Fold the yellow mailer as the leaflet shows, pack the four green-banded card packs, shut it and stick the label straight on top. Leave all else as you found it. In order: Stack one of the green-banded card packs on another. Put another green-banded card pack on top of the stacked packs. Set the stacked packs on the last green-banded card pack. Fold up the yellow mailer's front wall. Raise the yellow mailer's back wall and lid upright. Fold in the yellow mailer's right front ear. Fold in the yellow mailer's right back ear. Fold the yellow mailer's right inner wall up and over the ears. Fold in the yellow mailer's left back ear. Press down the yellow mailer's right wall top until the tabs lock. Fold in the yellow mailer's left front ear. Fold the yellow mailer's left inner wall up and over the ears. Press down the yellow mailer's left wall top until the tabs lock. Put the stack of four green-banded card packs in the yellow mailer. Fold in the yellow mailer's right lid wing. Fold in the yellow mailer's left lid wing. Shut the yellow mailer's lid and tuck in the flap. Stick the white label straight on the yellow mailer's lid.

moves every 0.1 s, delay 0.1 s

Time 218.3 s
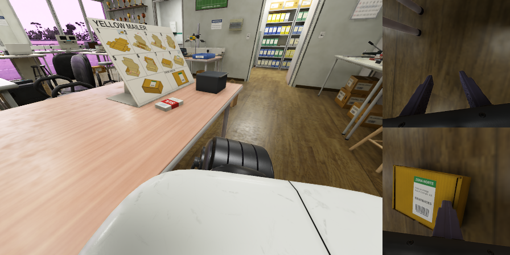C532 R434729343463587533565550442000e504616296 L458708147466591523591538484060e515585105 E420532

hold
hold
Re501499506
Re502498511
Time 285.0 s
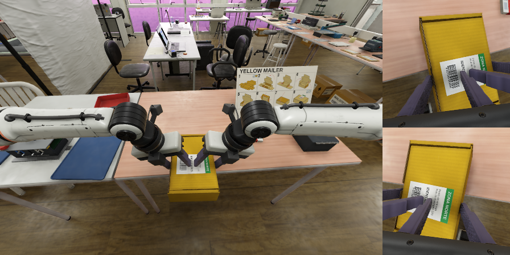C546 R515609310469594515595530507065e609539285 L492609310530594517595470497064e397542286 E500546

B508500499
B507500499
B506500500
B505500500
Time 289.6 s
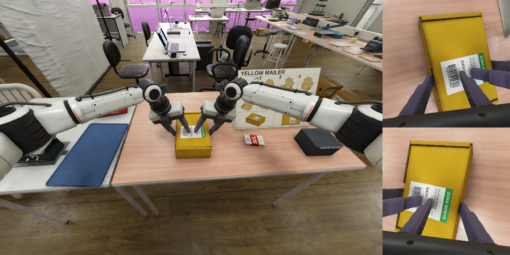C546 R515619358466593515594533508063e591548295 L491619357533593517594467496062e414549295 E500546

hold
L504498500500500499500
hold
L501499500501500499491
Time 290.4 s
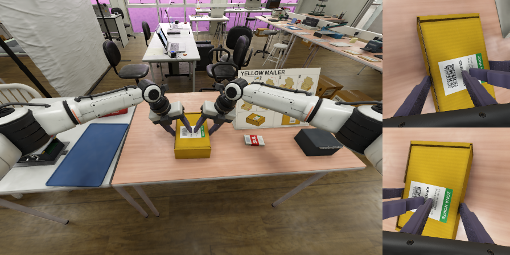C546 R515619358465593515594534508063e591548295 L492619357534592518594466496067e414549294 E500546

hold
R499499499 L501497499
R502498499 L498496499
R506495499 L494494499
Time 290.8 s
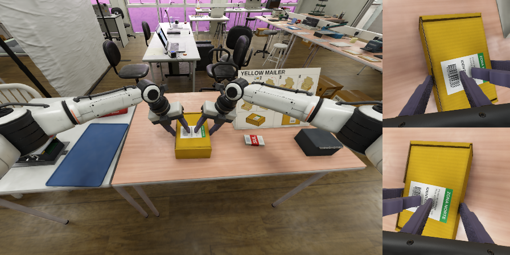C546 R515619358465592515594534508062e592548295 L491619357535592518594466496062e413549294 E500546

R511492497 L489492498
R514487495 L485488495
R516482491 L484482491
R518476485 L482477486
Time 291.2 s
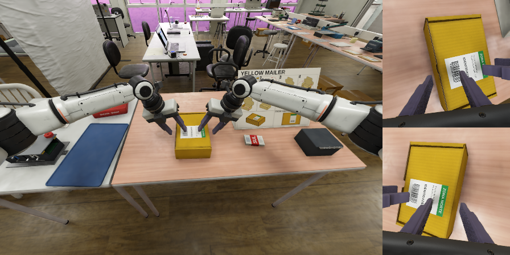C546 R520614356465592515593534508062e596547293 L486614355535592518594465496061e409548292 E500546

R519473479 L480474480
R521474474 L478474473
R522476470e528486481 L478475470
R522479468 L479479469
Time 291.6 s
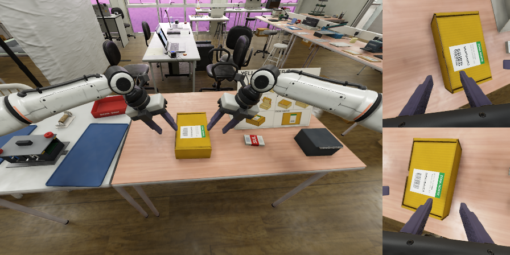C546 R529603346465592516593534509062e608542287 L477603345535592518594465496061e397543286 E500546

R520482470 L480482470
R516486474 L483486473
R513489479 L487489479
R509493485 L491493485
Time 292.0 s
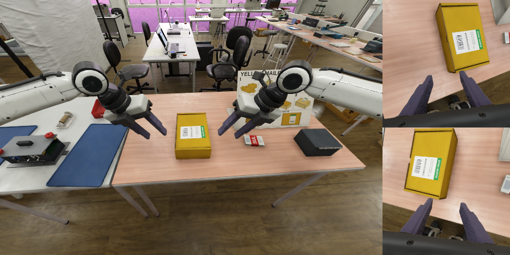C546 R537596334465592516593534509062e619538277 L469596333535592519594465496061e386540277 E500546

R505496491 L495496491
R502498496 L499499496
L500500499
hold
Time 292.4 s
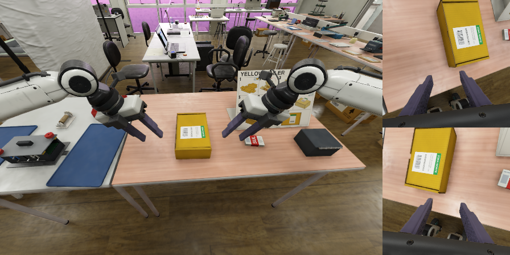C546 R539594330465592515593534508062e622538274 L467594330535592518594465496061e383539274 E500546

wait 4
L500499501
hold
hold
hold
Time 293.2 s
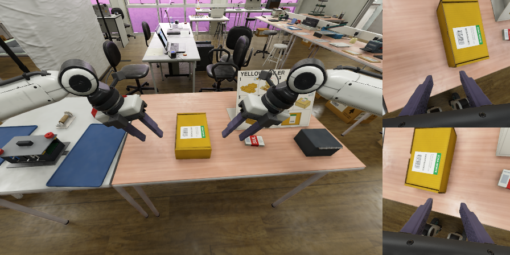C546 R539595330465592515593534508062e622538274 L467594330535592518594465496061e383539274 E500546

R489506511498500501460 L504512511499499495460
R479512523496500501460 L508524523498499490460e503514502
R472517532494499501460 L509532530498499486460e505519503
R470518535494499502500e461508532 L510534533499498484500
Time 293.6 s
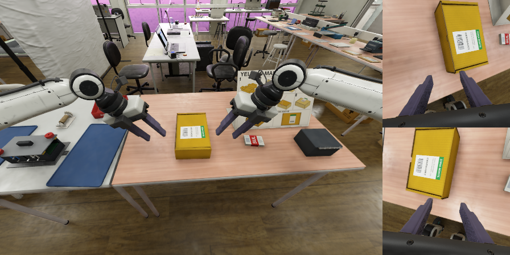C546 R533598337464593511593536507062e617539279 L470601336544588516590456497061e384542275 E500546

R468518536494500503460e457507530 L510535534499498483460
R469518536495500502465 L511535534499498484468
R472523533495500502500 L514536532499498485500
R476527528496500502500 L516534527500498487500
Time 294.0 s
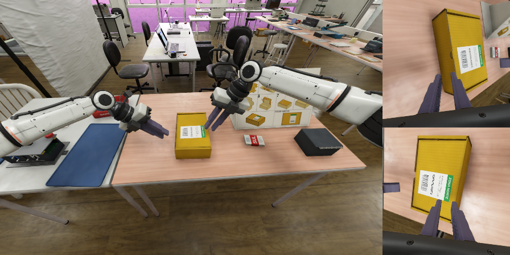C546 R519606352461592501592539505018e597542293 L474616351564576515576436501015e390554277 E500546

R486529516 L518528516500498492500
R495526506 L518519507
R497515501 L511509501
R491505500 L503503500
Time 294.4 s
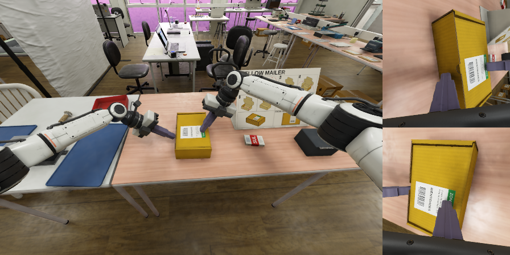C546 R514617358459591498591541504000e583549298 L482626357571569516569428503000e399565281 E500546

R483505499
R477506499
R474506498
R474506497
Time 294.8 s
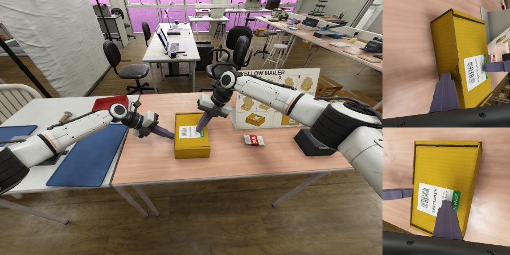C546 R509617359460592499592540503000e580549299 L481627357570569516570429503000e399565281 E500546

R474506498e484500503
R474506498
R474506498
R474506497
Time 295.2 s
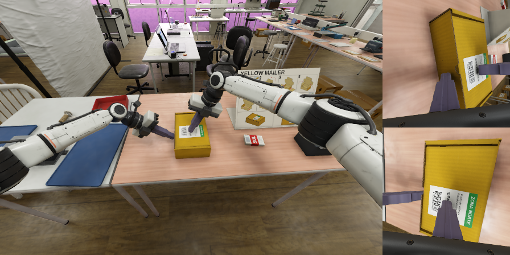C546 R499617358460592499592540503000e573548300 L481626357570569516570429503000e399565281 E500546

R476505497
R477505498
R479505499
R483505499
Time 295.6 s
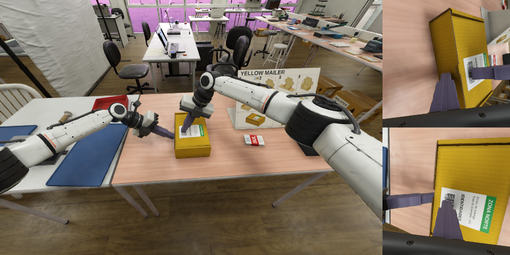C546 R491617358461592499592540503000e566548301 L481626357570569516570429503000e399565281 E500546

R487505499
R489505498
hold
hold
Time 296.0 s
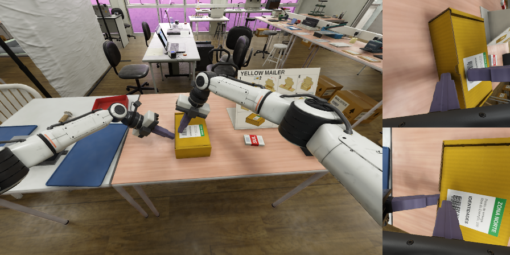C546 R488617358460592499592540503000e562548301 L481626357570569516570429503000e399565281 E500546

R494504499
hold
R495504499
R496502499 L501501500500500500540
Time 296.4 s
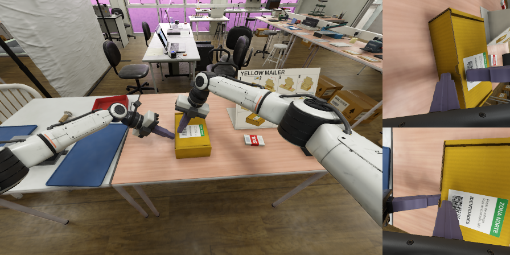C546 R488617358460592499592540503000e562548301 L481626357570569516570428503000e399565281 E500546

R498489498 L491495499500500502540
R504475496499500501540 L480487496500500505540e486484497
R522470493500500501540 L477476488500500507540e478476493
R537476486500500500540e549487496 L480470479499500508540e475474489
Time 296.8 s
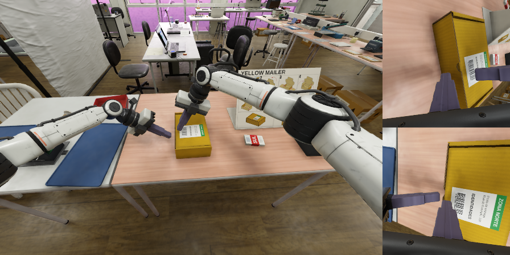C546 R489610356459591498591541503002e565546301 L476622356567573516573432503000e396562280 E500546

R544482483500500500540e553490492 L482468475499500508540e476474487
R545485482499500500536e551493487 L483467475499501508540
R545485482e546495485 L483468474499501508526
R545485482e544494482 L484468475499500508500
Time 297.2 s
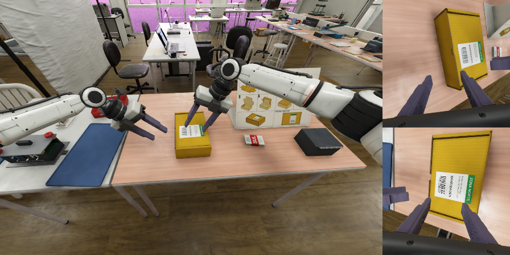C546 R508602349459591499591541503070e586542298 L468608345557580516581442503070e386550275 E500546

R545486482e541494480 L486471478499500507500
R544486482e537495479 L488477482499501506500
R539487484e532495479 L493486490
R532490487e525496482
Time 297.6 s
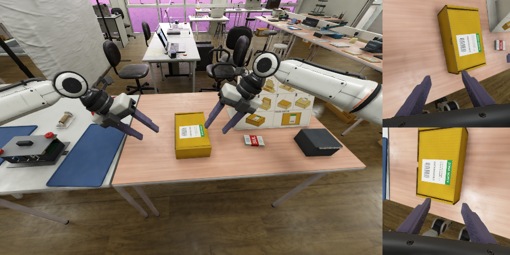C546 R527597341459591499591541503070e605540289 L462597336549586516587450503070e380543269 E500546

R518494493e514498489
R506498498e504497497 L501501500500500500500
Re500498500
R500500500500500500500
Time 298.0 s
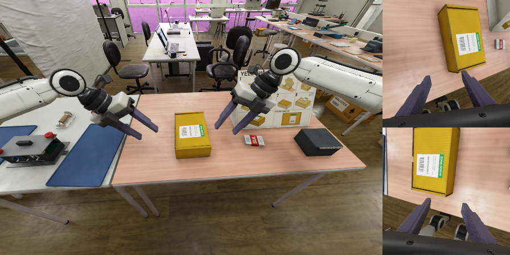C546 R534594338459591498591541503070e612538284 L462596336549586515587450503070e379541269 E500546

hold
R500501500 L500500500
hold
hold
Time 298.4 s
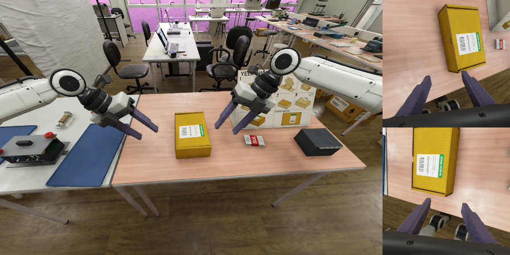C546 R534594338459591498591541503070e612538284 L462596336549586515587450503070e379542269 E500546

hold
hold
hold
hold
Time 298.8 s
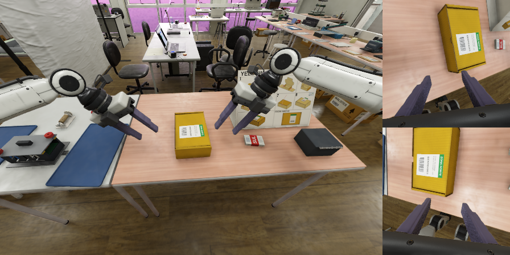C546 R534594338459591498591541503070e612538284 L462596336549586515587450503070e379542269 E500546

hold
hold
hold
hold
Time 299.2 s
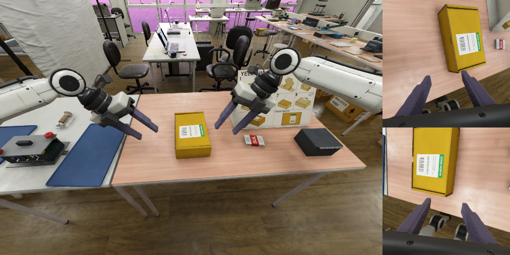C546 R534594338459591498591541503070e612538284 L462596336549586515587450503070e379542269 E500546

done
